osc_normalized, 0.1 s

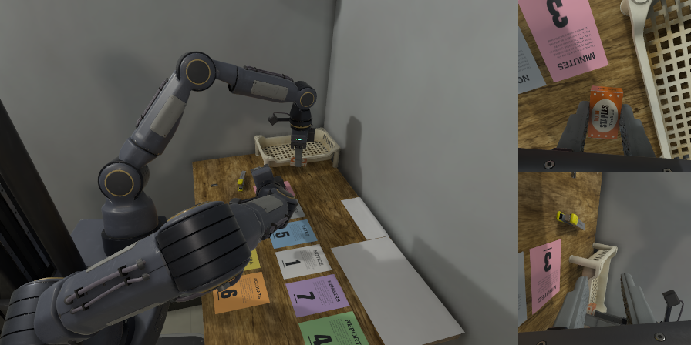R 424 227 1059, -14 95 -29, -26 25 93, 33. L 558 382 1013, 0 0 -100, 23 97 -1, 30. Base. Camera 406 -495 1572, 2 82 -57, 100 -4 -3

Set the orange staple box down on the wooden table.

[-0.008, -0.087, -0.002, -0.004, -0.290, 0.106, 0.40, 0.050, -0.026, -0.093, -0.004, -0.001, 0.172, 0.49, 0.000, 0.000, 0.000]
